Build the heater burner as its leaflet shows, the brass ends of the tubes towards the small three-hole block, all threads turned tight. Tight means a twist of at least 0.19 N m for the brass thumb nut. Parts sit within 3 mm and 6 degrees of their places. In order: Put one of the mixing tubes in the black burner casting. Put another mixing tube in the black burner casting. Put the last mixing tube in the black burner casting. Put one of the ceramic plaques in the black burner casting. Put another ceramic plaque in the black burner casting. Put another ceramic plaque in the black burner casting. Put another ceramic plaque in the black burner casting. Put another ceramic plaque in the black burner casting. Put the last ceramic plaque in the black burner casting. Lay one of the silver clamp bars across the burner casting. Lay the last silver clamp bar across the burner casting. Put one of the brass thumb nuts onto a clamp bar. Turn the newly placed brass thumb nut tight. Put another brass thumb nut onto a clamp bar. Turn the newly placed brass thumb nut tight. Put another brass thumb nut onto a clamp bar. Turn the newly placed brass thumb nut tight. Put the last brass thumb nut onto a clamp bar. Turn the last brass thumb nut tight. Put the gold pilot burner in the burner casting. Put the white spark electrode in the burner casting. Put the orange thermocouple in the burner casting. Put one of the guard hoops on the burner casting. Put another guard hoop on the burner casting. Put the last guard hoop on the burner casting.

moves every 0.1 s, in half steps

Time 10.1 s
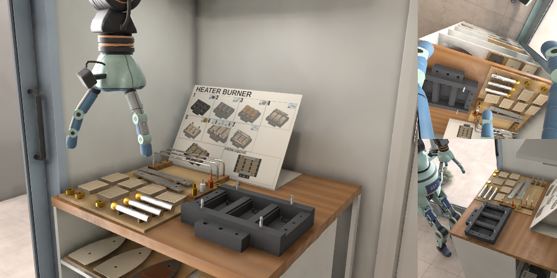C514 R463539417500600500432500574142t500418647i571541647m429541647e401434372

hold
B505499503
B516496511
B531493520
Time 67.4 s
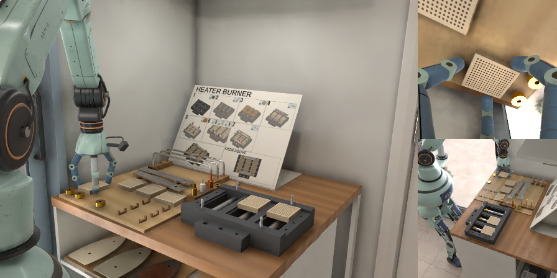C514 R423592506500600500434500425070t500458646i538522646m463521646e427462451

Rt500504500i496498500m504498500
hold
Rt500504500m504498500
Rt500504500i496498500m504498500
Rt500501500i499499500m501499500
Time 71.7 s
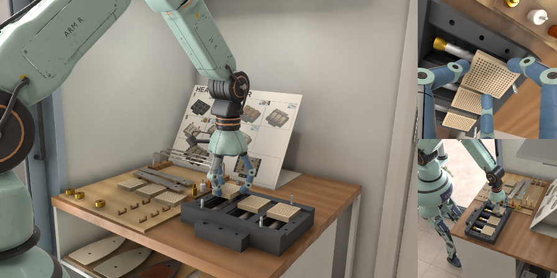C514 R514583476501600499563500578058t500466646i533519646m467519646e467461432

R497522498
R500516500
R502508504
R503502505t500502499i492498498m510497497
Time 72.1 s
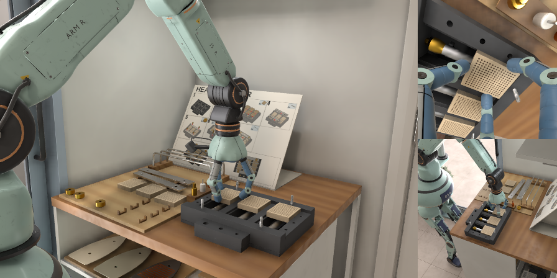C514 R514586476501600500561499579058t500465646i533519646m467518646e468463433

Rt500501500i497500500m503499500
R502502501t500499500i501501500m499501500
Rt500497500i503502500m497502500
Rt500496500i504503500m497502500
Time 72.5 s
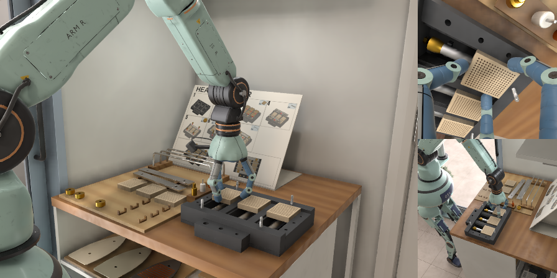C514 R514586476502600500561499579062t500463646i534519646m464519646e468463433

Rt500497500
Rm498502500
hold
Ri502502501
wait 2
R496476502499494502500m501500500
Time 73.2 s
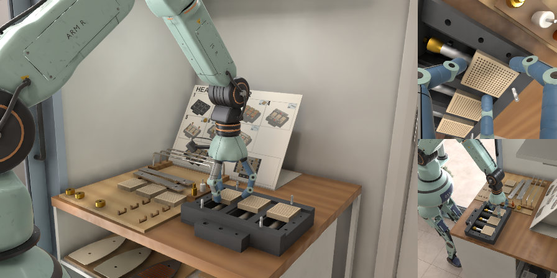C514 R514586476501600500561499579067t500461646i536521646m462521646e469463433

R489454504499486502500t500499500i504503501m500500501
R472452506500466500500t500497500i501500500m500500501
R457464509500446500500
R452482513500434500500t500497501i499499500
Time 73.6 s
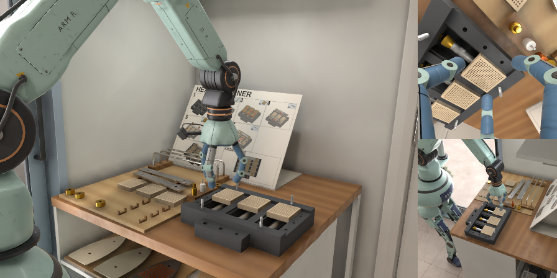C514 R507577478501600501534499594070t500458646i538522647m462521647e463457430

R449498513497432500500
R449504513499432502500m500500499
R447506512500430500500
R447508512500430500500
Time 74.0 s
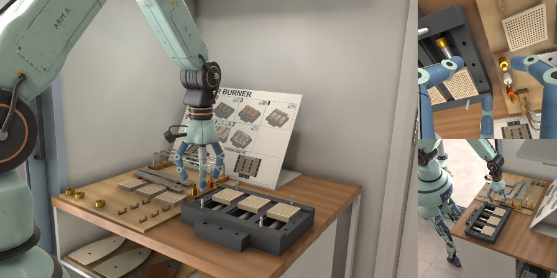C514 R496578481501600500482500598070t500457647i538522647m463521646e458455431

R447508512499432502500
R449508513499432502500
R449508513502432501500
R450512511502436501500
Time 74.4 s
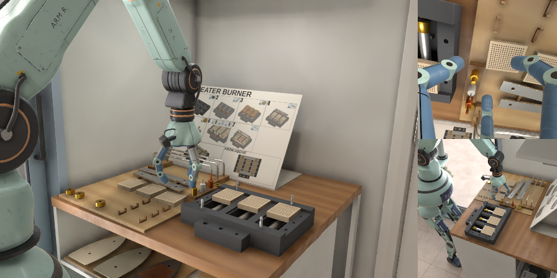C514 R485580484500600501436500577070t500457647i538522647m462521646e453454432

R456516511500442500500
R465526508500454500500
R478530505500470500500
R490520503499486502500
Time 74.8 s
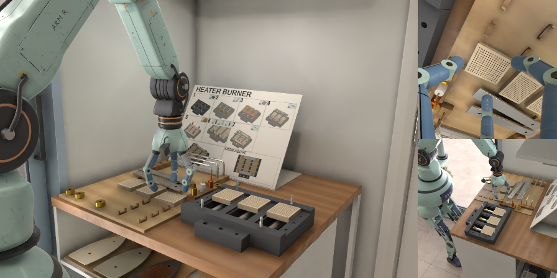C514 R478585485500600500416500554070t500457647i538522647m462521646e451455436

hold
hold
hold
R500514500
R502530501
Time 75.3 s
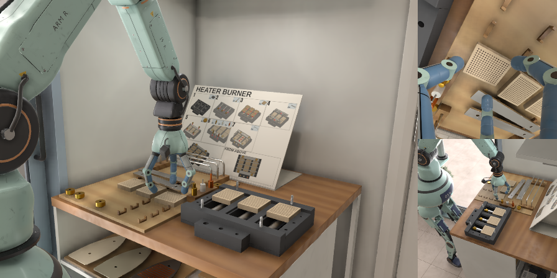C514 R478586485500600500416500554070t500457647i538522647m462521646e452456437

R502534501
R500530500
R500518500
R500506500501500498500
